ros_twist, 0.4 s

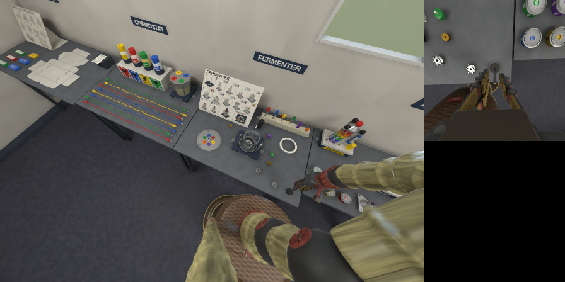R 328 -178 905, -1 0 -100, -4 -100 0, 26. Base. Camera 32 214 1721, 40 18 -90, 40 -92 0

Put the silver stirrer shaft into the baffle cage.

twist: {linear: {x: 0.001, y: 0.000, z: -0.001}, angular: {x: 0.00, y: 0.00, z: 0.00}}
gripper: {position: 0.007}
cmd_vel: {linear: {x: 0.000, y: 0.000}, angular: {z: 0.000}}
